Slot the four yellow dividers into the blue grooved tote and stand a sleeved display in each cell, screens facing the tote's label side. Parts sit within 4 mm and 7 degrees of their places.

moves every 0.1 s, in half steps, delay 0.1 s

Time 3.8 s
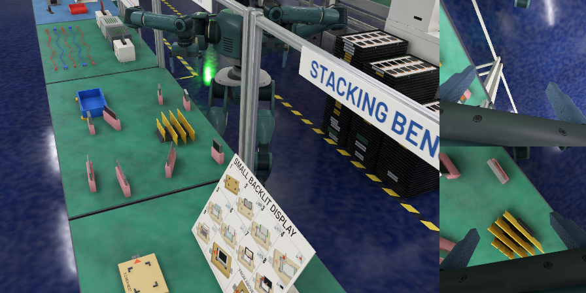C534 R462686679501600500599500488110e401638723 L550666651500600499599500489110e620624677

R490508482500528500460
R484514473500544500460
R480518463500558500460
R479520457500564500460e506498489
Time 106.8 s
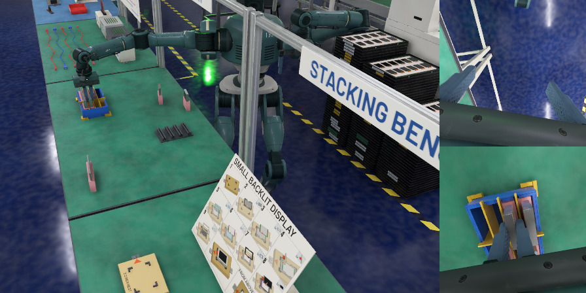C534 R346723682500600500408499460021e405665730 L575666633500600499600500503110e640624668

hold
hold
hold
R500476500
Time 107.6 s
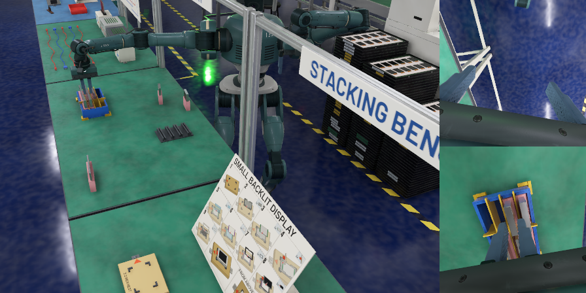C534 R345708679498600499408498462018e405664726 L575666633500600499600500503110e640624668

R479438445498512509500
R481464445500512508500
R486486458499510506500
R491498477
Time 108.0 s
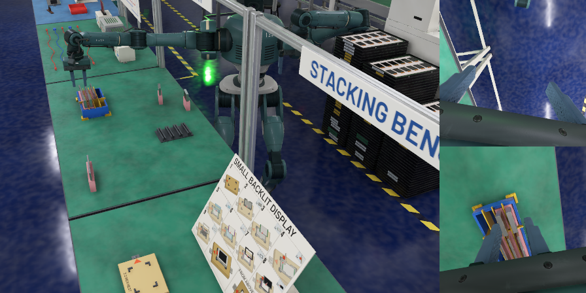C534 R341699668493600498405493470036e404660714 L575666632500600499600500503110e640624668

hold
R498500500
hold
hold
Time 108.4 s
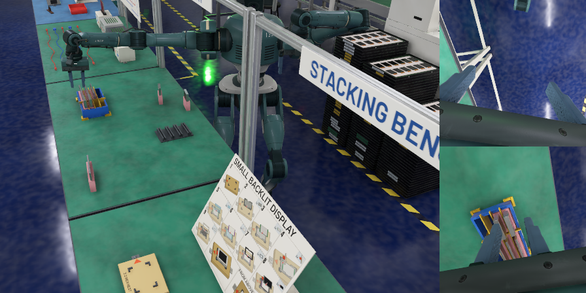C534 R341699668493600498405492470036e404660713 L575666633500600499600500503110e640624668

B501500500
B507502500
B516506501
B528511502
B539515502
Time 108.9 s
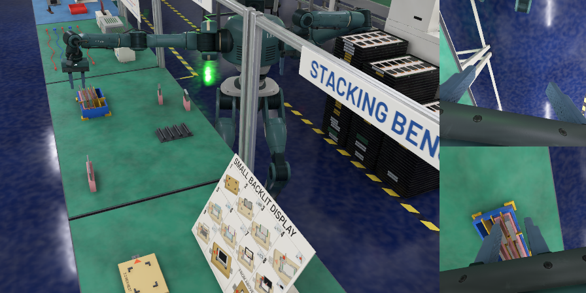C534 R344699661493600498405492470036e407660706 L578666626500600499600500503110e643624662

B547518502
B553520503
B557522504
B558522503
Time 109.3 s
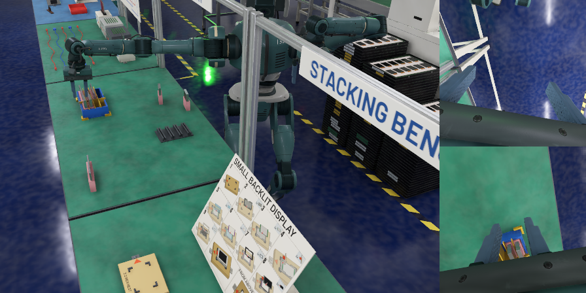C534 R354699636493600498405492469036e417660682 L588666604500600499600500504110e653624640

B557522503
B555521503
B549518503
B541515502
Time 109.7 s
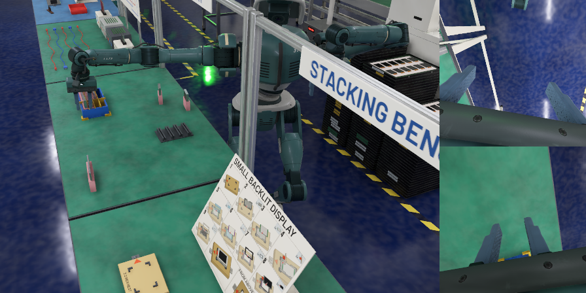C534 R365699610493600498405492468036e427660657 L600666580500600499600500505110e664624617

B532512502
B521509501
B510504501
B508502502
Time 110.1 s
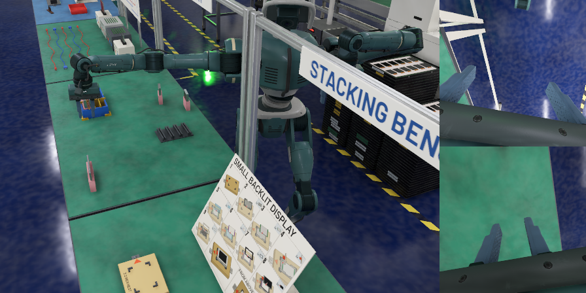C534 R370699599492600498406492468036e432660646 L605666570500600499600500506110e669624607

B517505507
B532511514
B544515518
B548516519
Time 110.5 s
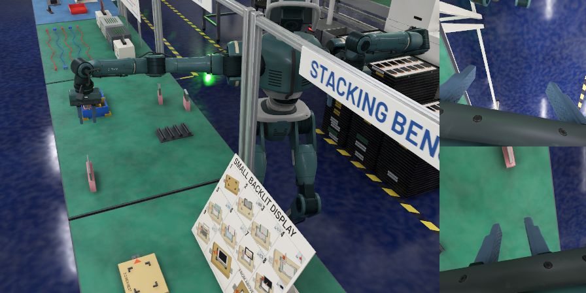C534 R377699580493600497407492464036e437660630 L613666560500600499600500509110e676624599

B545515518
B535511515
B520506509
hold
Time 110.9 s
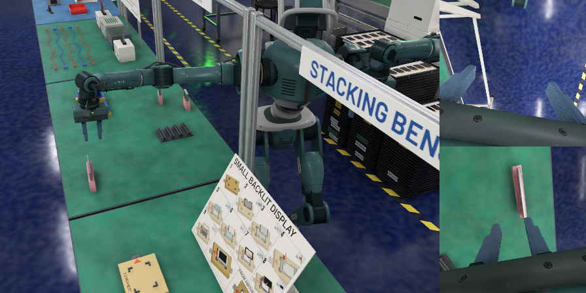C534 R388699556493600498409492460036e445660608 L624666546500600500599500514110e685624589

hold
hold
hold
hold
